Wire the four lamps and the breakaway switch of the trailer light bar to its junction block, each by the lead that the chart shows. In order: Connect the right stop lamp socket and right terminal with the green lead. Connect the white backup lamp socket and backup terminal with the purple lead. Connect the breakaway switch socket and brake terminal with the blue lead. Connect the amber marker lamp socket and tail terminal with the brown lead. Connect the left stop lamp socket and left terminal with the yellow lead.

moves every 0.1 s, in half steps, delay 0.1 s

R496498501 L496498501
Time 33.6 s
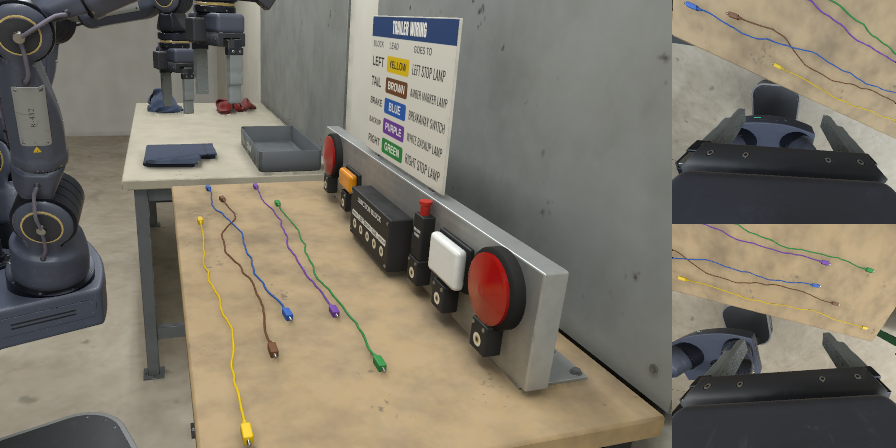C520 R454537496500600500558500418110e385510481 L417556582500600500558500418110e342511600

B501496496
B502485485
B504471470
B506457456
B507447446
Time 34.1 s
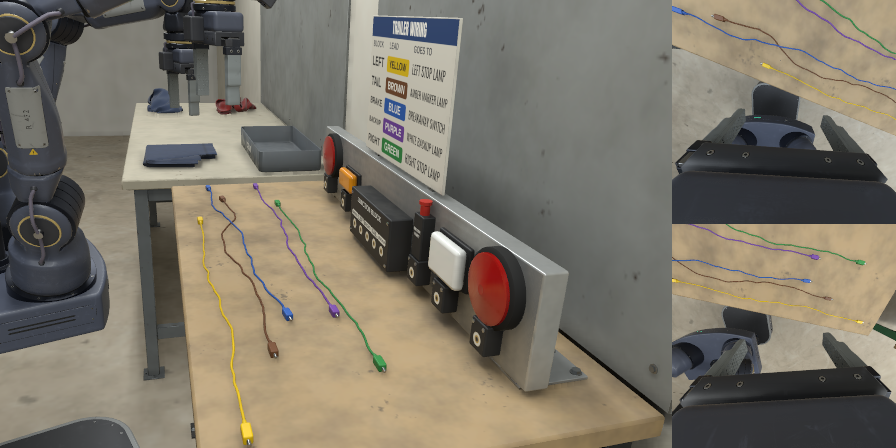C520 R458537480500600500551500414110e387510470 L427556568500600500551500414110e354511592

B507440439
B507440438
L496498499 B507442440
B507448447
B506458456
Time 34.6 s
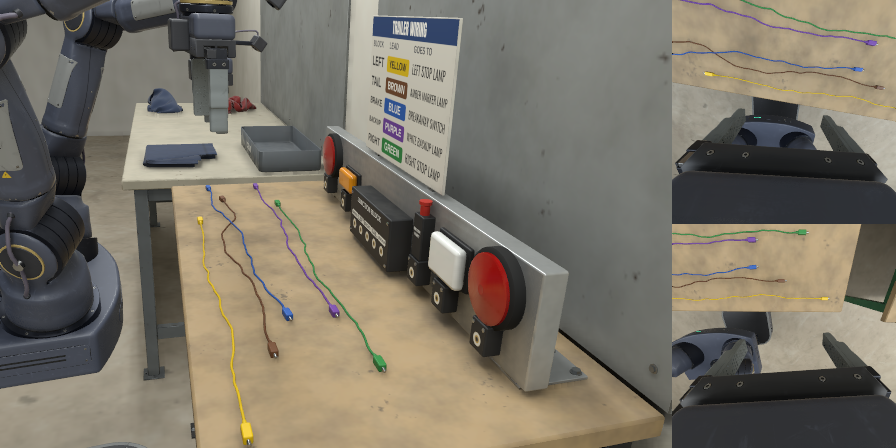C520 R461537430500600500532500405110e390510436 L450556523500600500532500405110e384511562

B504473471
B502487486
hold
hold
hold
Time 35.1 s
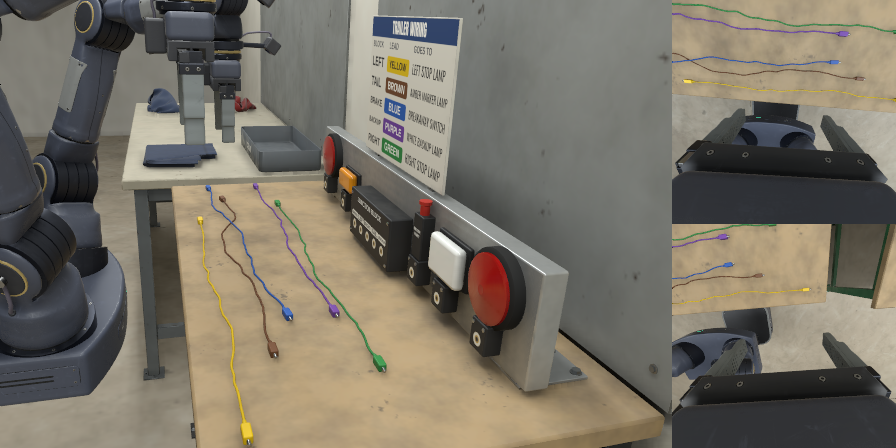C520 R460537420500600500527500404110e390510428 L454556512500600500527500404110e390511555

hold
hold
hold
hold
E507500
